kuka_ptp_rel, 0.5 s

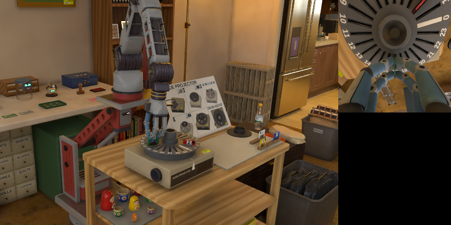R joints 26 35 110 -10 34 -3, 668 -249 1005, -2 -9 -100, 97 -25 0, 0, tips 18 -7 146, 18 7 146, -18 7 146, -18 -7 146. Torso joints 540. Base. Camera 1654 -1187 1542, -66 68 -31, 71 70 3

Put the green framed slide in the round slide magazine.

PTP_REL {A1 1.60, A2 1.52, A3 -0.55, A4 4.92, A5 -0.76, A6 -5.61}
